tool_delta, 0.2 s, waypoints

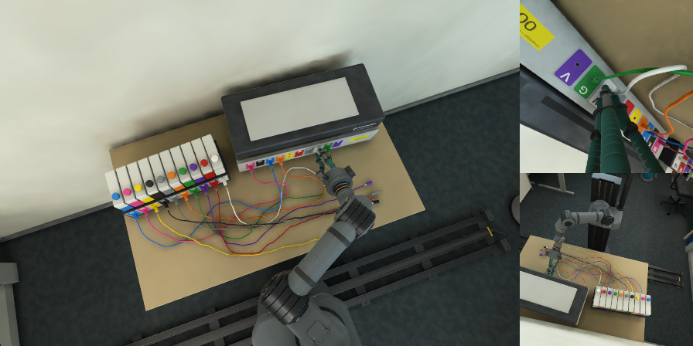R 246 1233 427, -24 49 84, 14 87 -47, 20. Base. Camera 1303, -1 96 27, 100 1 0

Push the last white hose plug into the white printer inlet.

R500500499499500500508 B500500500
